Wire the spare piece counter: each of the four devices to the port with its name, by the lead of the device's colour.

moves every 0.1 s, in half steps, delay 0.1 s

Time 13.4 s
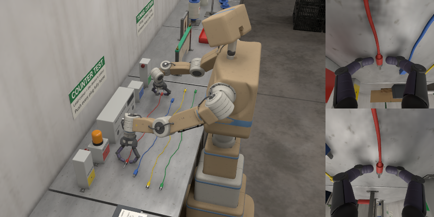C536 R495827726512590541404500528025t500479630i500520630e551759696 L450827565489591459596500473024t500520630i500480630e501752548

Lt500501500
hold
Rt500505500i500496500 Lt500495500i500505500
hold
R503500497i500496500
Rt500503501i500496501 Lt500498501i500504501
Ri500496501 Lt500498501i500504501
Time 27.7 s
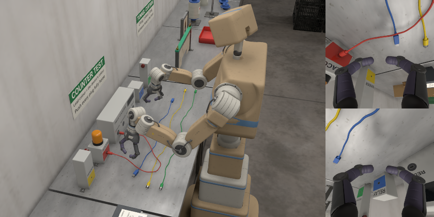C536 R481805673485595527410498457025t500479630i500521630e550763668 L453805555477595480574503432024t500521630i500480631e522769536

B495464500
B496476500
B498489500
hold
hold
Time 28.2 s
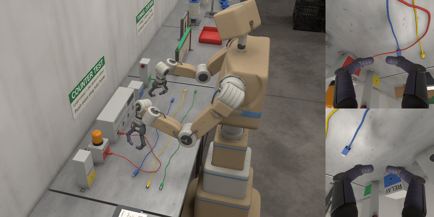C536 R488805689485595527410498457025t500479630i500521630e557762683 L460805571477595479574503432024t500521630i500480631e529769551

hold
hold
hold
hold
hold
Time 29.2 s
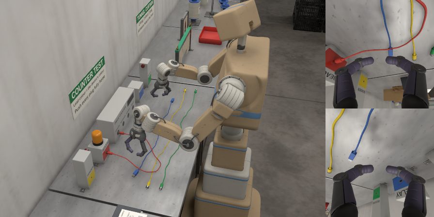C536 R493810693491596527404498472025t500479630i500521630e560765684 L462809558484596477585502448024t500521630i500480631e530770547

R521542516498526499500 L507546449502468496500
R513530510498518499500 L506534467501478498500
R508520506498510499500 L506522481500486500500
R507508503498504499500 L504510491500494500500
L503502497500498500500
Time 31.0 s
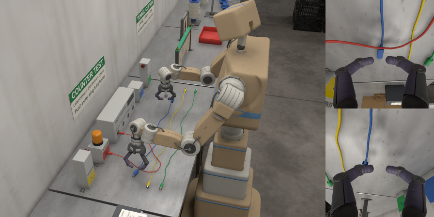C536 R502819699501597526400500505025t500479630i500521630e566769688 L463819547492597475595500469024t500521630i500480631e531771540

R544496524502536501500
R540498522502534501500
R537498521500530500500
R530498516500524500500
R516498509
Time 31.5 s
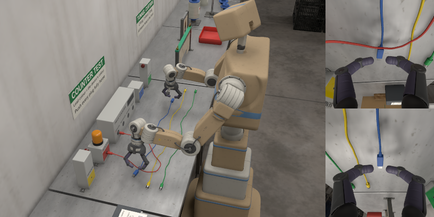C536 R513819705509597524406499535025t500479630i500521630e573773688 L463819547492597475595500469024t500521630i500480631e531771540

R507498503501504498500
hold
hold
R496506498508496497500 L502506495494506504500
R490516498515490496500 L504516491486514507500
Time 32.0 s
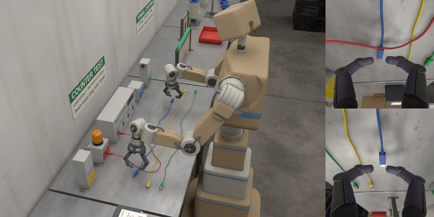C536 R514820705510596525408500539025t500479630i500521630e574774688 L463819547492596475595500469024t500521630i500480631e531771540

R492522499516490494500 L503520493484516506500
R496522498516490494500 L502520496484516506500
R500520500512492497500 L503520499486514507500
R502518501508494497500 L504518502491510505500
R502514501 L504514500495506502500
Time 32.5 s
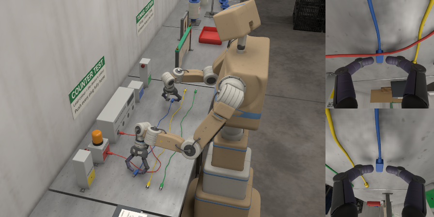C536 R512826706513591539405500531025t500479630i500521630e571771692 L463826545482591463590500456024t500521630i500480631e532771534

R502508501502498501500 L503510499
R503504499
Ri500500501
Rt500500501
Rt500501500i500498500
Rt500504499i500493498 Lt500496500i500505500
Rt500511495i500482491
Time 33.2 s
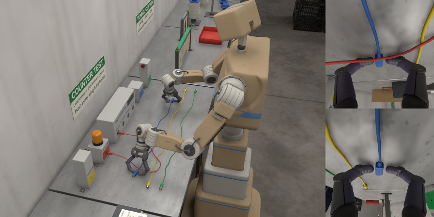C536 R512827706512590541404500529024t500480629i500520630e570770693 L463827545480591462589500455024t500520630i500480630e532771533

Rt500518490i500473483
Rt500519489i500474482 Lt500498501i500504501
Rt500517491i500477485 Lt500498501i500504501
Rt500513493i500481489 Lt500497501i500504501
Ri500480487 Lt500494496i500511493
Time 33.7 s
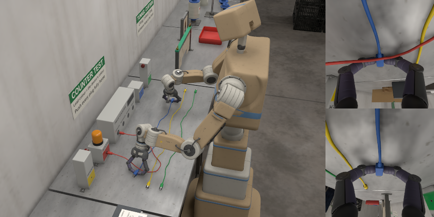C536 R512828705512591541404500529011t500486628i500513628e570771693 L463827545480591462589500455014t500516630i500486631e532771533

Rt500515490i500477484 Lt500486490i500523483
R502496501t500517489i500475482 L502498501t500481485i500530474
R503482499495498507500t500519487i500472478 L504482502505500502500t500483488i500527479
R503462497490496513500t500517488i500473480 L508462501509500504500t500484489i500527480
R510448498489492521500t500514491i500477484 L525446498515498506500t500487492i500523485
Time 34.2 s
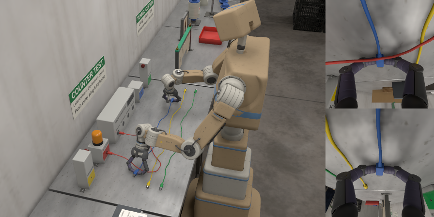C536 R512826705510591539404499529011t500486628i500514629e571771693 L463827545480591464589502455011t500514629i500487629e533772533

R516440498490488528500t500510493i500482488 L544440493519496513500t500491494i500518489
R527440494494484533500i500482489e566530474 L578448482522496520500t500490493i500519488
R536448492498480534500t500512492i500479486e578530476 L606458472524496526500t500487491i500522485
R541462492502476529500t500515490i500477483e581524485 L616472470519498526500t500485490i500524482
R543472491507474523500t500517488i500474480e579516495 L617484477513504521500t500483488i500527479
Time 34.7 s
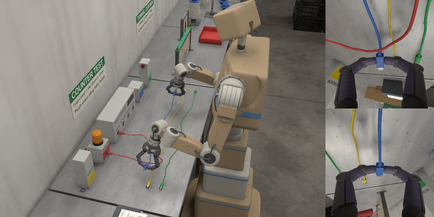C536 R516812704481593532405475517011t500486628i500513629e588780687 L478814542467592481588523459011t500514629i500487630e557781532

R541482485511470514500t500518487i500472477 L610492503504516515500t500481486i500529476
R537490481513466506500 L604498533498528510500e607468440
R527494475515464500500t500521486i500469476 L590500564491540505500t500479486i500532475
R512496468515464496500 L570502583487546499500
R493498462515466491500 L546504594484548497500
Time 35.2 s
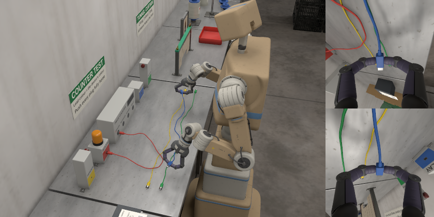C536 R526808699461586532408464486011t500486629i500514629e606782688 L506811547452587492575535443010t500514629i500487630e588776518

R478498460516468489500 L520500598482548496500
R465498456514466489500 L498496600480548496500
R457496453512466488500 L482492599480546496500
R451492452512466488500 L470488598481548498500t500481486i500529476e446522592
R446492454512464488500 L461486590483546499500t500479484i500532473e448512589
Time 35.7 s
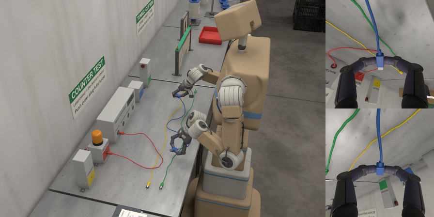C536 R519807688459586531415477452010t500487629i500514630e597781687 L510811573452588497542520412010t500514630i500487631e574781528

R444492454509462489500 L453484586483546499500
R440492452509460489500i500469474 L444482587485546500500t500482487i500528477
R438492453509460489500 L436486586487544499500t500485490i500524482
R436494452509458489500 L430488585490540498500
R435500454506458492500 L424492583492536499500t500483488i500527479
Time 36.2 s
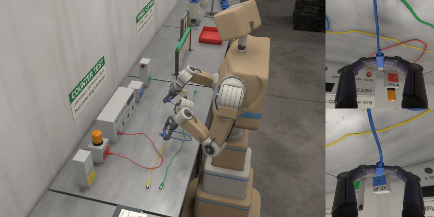C536 R502806675459588525436493423010t500487629i500514630e579777682 L496808598454589504501505400010t500514630i500488631e557781550

R434506456503458493500 L420500583495532498500t500481486i500529476
R433518464501462492500 L417514575497524497500t500479484i500532472
R434530475501468494500 L417526564500516496500i500532473
R446534489498480495500 L429532543502510496500
R457532499497490497500 L443532525502504496500
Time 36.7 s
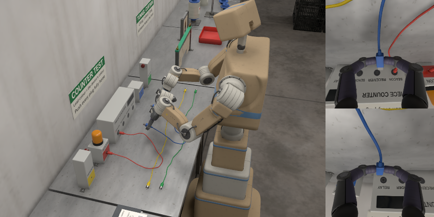C536 R483811664459590515468501405010t500487629i500514630e560765686 L474811620459591510475499403010t500514630i500487631e530768561

R471524502496494498500 L462526512
R481516503 L476518505
R493508501 L489508500
R497500501 L496500498t500480486i500530475
Lt500483489i500526480
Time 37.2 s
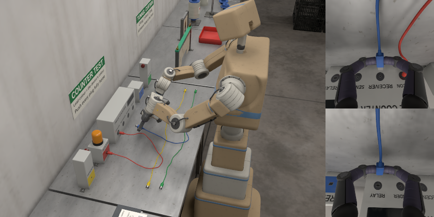C536 R475817664461591511473500404010t500487629i500514630e554758688 L464817625460591511473500404010t500514630i500487631e520759563

Lt500487492i500522485
Lt500490494i500517489
hold
L503498497
L504498495
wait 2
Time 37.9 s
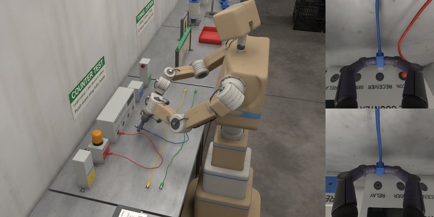C536 R475817664461591511473500404010t500487629i500514630e554758689 L463818624460591511473500404010t500515630i500488631e520760562

hold
B501496500
B503486500
B506472500
L503496508 B509459501
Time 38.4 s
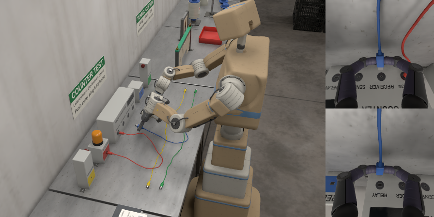C536 R475817667461591511473500404010t500487629i500514630e554758691 L464818627460591512473501404010t500515630i500488631e520760565

B512450501
B513444501
Ri500469473 B513444500
B511450500
R505494493502500501500 B509459500
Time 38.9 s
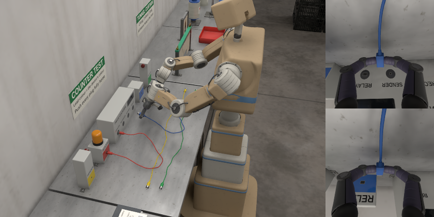C536 R476818697461591510473500404010t500487629i500514630e555758719 L465818657460591511473500404010t500515630i500488631e522759592

B507470500
B504485500
R500496496
R501496494
hold
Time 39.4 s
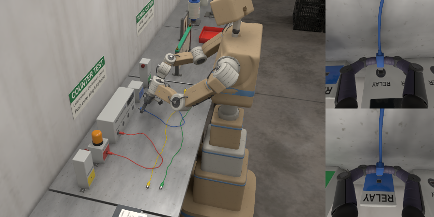C536 R477817708460591511473500404010t500487629i500514630e555758732 L465818668460591511473500404010t500515630i500488631e522760605

hold
hold
hold
hold
L511514496
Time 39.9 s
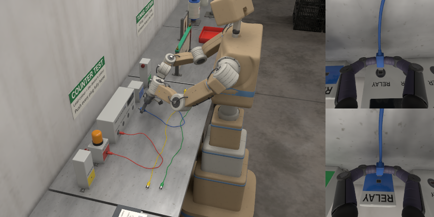C536 R476817707460591511473500404010t500487629i500514630e555758732 L465818667460591511473500404010t500515630i500488631e522760606

L520530494
L515534496501500503500
L508532497
L503522497
L503514499
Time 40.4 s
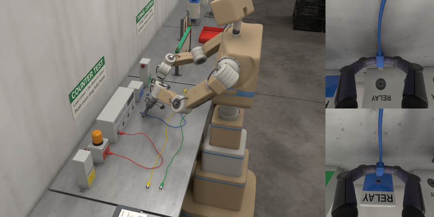C536 R477817707460591511473500404010t500487629i500514630e555758732 L468826667459591511473500404010t500515630i500488631e523761603

hold
Lt500489494i500518488
Lt500486492i500521485
Lt500484490i500524482
L503496499t500482488i500527479
hold
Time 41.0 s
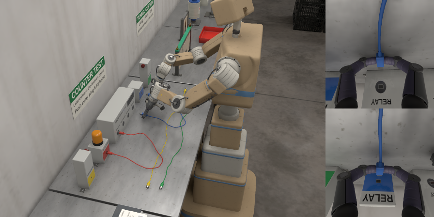C536 R477817707460591511473500404010t500487629i500514630e555758732 L468827667459591511474500404010t500515630i500488630e523761604

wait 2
Lt500485490i500524483
Lt500493496i500511494
Lt500501500i500500501
Lt500503500i500497500
Lt500505500i500495500
Lt500506500i500492499
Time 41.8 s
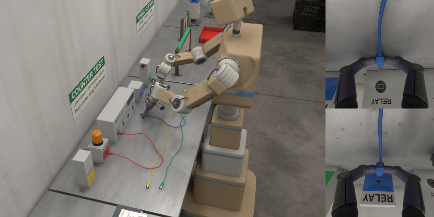C536 R477817707460591511473500404010t500487629i500514630e555758732 L468827667459591511473500404014t500517630i500486631e523761604

Li500494500
Lt500501500i500497500
hold
L507484499
Rt500520486i500469472 L512468499
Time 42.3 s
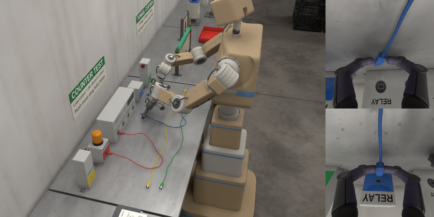C536 R477817707460591511473500404010t500487629i500514630e555758732 L468827667459591511473500404025t500522630i500480630e523761604

L512462499
L508466497
L505480498
L503492499
hold
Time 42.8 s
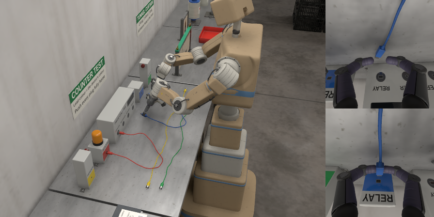C536 R477817707460591511473500404010t500487630i500514630e555758732 L469820666459591511473500404025t500521630i500480630e525763603

hold
R489494504499500502500
R476492509499500506500
R471492511
R471492511t500519488i500470474
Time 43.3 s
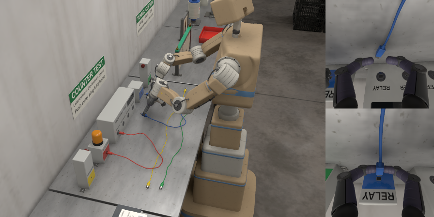C536 R473817709458590511473499404010t500487630i500514630e554757733 L469819666459591511473500404025t500521630i500480630e525762603

R478494506499500502500t500515491i500474479
R486496502t500512493i500478483
R492496503t500508496i500483488
R495496502
Rt500510495i500481487
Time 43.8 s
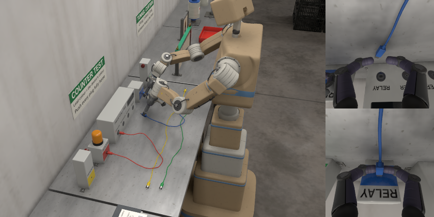C536 R468817710458590511473499404011t500486630i500513630e550752731 L469819666459591511473500404025t500521630i500480630e525763603

R499496502t500513493i500479485
R499496502t500515491i500476482
Rt500517489i500474479
Rt500519488i500471476
Rt500521485i500469472
hold
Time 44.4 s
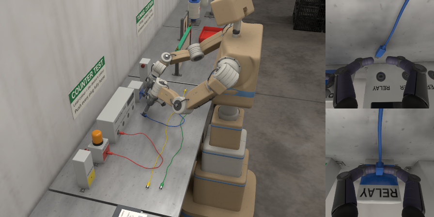C536 R467816710457590511473499404011t500486630i500513629e550752731 L469820666459591511473500404025t500521630i500480630e524762603

Ri500469473
R502496501t500518488i500473478
R499496502t500514491i500477483
R497496503t500510494i500481487
R495496502t500513493i500479485
R495496502t500515491i500476482
R495494502t500517489i500474479
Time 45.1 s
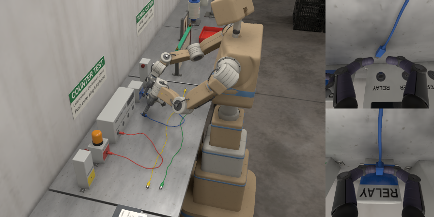C536 R466817710458590511474499404011t500486630i500513629e550751731 L470819666459591511473500404025t500521630i500480630e525762603

R492494503t500519487i500471476
Rt500521485i500469473
R492494503
R492494503
R492494503
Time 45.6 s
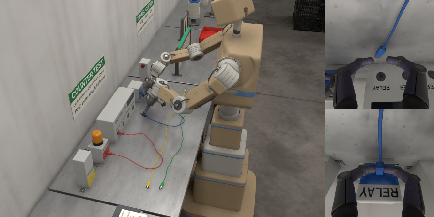C536 R466816711458590511474499404011t500486630i500513629e549750730 L470819666459591511473500404025t500521630i500480630e524762603

R495494502
R495494502
R492494503
R489494504
R487492505t500521484i500470476
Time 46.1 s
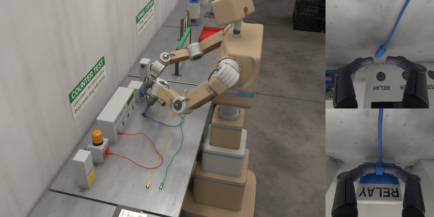C536 R465817711458590511474499404011t500486630i500513629e548750730 L470819666459591511473500404025t500521630i500480630e524762603

R484492506
R482492505
R480492506
hold
hold
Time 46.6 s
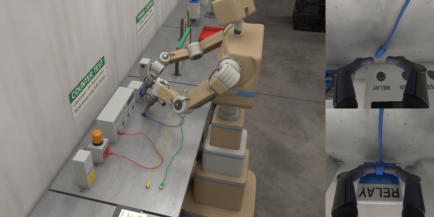C536 R464817711458590511474499403011t500487629i500514629e547748729 L470819666459591511473500404025t500521630i500480630e524762603

hold
Re499498493
Re507512490
Re511518485
Re511518481
